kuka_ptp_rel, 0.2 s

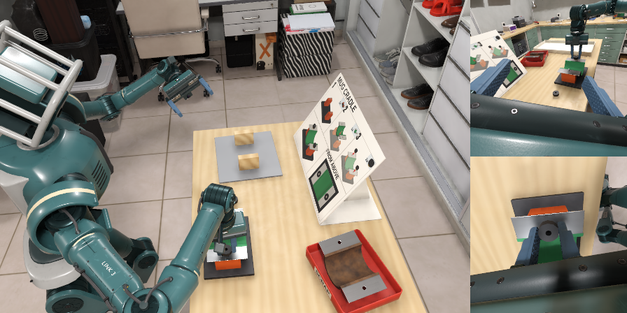R joints 92 74 -91 121 -89 90 150, 374 -315 94, 0 0 -100, -97 23 0, 29. L joints 38 44 -19 104 124 -64 110, 466 125 265, 11 -99 -7, -94 -8 -33, 110. Torso joints 381. Base. Camera 207 -893 997, 25 68 -69, 91 -41 -6

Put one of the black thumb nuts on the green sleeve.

R: PTP_REL {A1 0.05, A2 0.00, A3 0.05, A4 0.13, A5 0.01, A6 0.08, A7 0.06}
R: GRIP(43.6)
L: PTP_REL {A1 -0.13, A2 0.10, A3 0.13, A4 0.16, A5 0.08, A6 0.02, A7 0.00}
